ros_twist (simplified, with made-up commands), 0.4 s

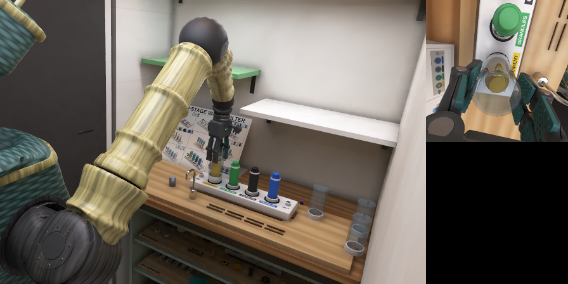R 861 -158 985, 1 1 -100, -98 21 0, 54. Base. Camera -314 -626 1479, 87 36 -33, 41 -91 9

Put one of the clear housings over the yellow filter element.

twist: {linear: {x: 0.001, y: -0.003, z: 0.002}, angular: {x: 0.03, y: -0.01, z: -1.93}}
gripper: {position: 0.044}
cmd_vel: {linear: {x: 0.000, y: 0.000}, angular: {z: 0.000}}
